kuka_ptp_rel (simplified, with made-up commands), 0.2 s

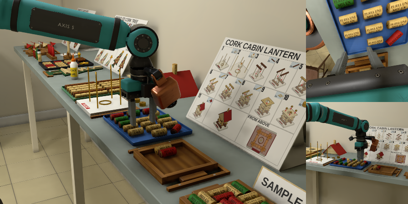R joints 24 -9 112 0 76 70, 519 -202 67, 0 -1 -100, 100 -6 0, 50. Camera 49 -1037 431, 49 81 -31, 86 -52 0

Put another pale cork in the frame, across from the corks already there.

PTP_REL {A1 -1.71, A2 -0.54, A3 1.03, A4 -0.01, A5 -0.48, A6 1.71}
